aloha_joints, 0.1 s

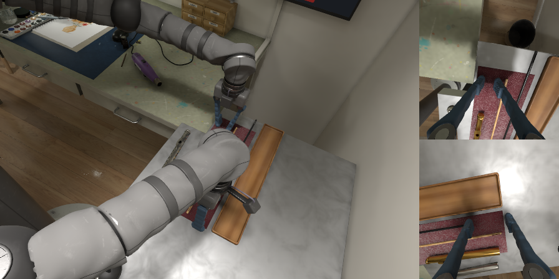R joints 77 5 -90 54 -130 98 -137, 630 -16 824, -1 -1 -100, -39 -92 1, 79. L joints 68 30 -70 56 -143 104 -122, 666 299 816, 0 0 -100, 92 -39 0, 23. Camera 583 -280 1445, 5 62 -78, 99 7 12
[1.179, 0.530, -1.220, 0.975, -2.493, 1.808, -2.133, 0.18, 1.337, 0.090, -1.578, 0.943, -2.266, 1.711, -2.394, 0.64]

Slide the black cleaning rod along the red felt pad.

[1.174, 0.524, -1.219, 0.964, -2.491, 1.799, -2.136, 0.18, 1.336, -0.063, -1.591, 0.706, -2.248, 1.700, -2.471, 0.64]
